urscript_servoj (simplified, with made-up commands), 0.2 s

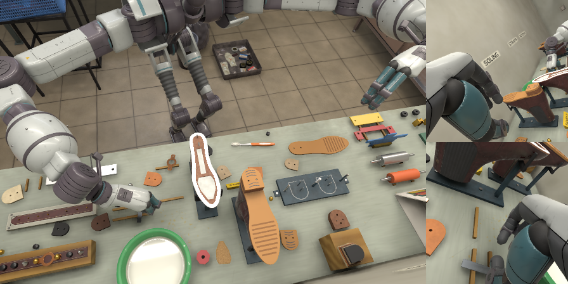R joints 132 81 -98 99 116 -57 -43, 696 -472 57, 2 2 -100, 61 79 3, 11, tips 24 35 133, 26 80 135, 9 54 93. L joints 137 52 -78 77 146 -65 -53, 829 205 383, 11 -52 -84, -20 82 -54, 31, tips 22 -32 153, 30 -83 155, 6 -83 155. Torso joints 280. Base. Camera 1012 -409 909, -43 27 -86, 48 88 3
right: servoj([2.2995, 1.4209, -1.7049, 1.7265, 2.0200, -0.9933, -0.7537])
right: rq_move(230)
right: set_thumb([0.024, 0.035, 0.133])
right: set_index([0.026, 0.080, 0.135])
right: set_middle([0.009, 0.054, 0.093])
left: servoj([2.3836, 0.9092, -1.3697, 1.3404, 2.5431, -1.1345, -0.9197])
left: rq_move(190)
left: set_thumb([0.022, -0.032, 0.153])
left: set_index([0.030, -0.083, 0.155])
left: set_middle([0.006, -0.083, 0.155])
set_torso([0.280])
set_base([0.000, 0.000, 0.0000])

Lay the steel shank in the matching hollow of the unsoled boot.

right: servoj([2.2591, 1.4092, -1.7055, 1.6864, 2.0569, -1.0007, -0.8543])
right: set_thumb([0.024, 0.036, 0.133])
right: set_index([0.026, 0.081, 0.135])
left: rq_move(189)
left: set_thumb([0.021, -0.032, 0.153])
left: set_index([0.029, -0.083, 0.155])
left: set_middle([0.005, -0.084, 0.155])
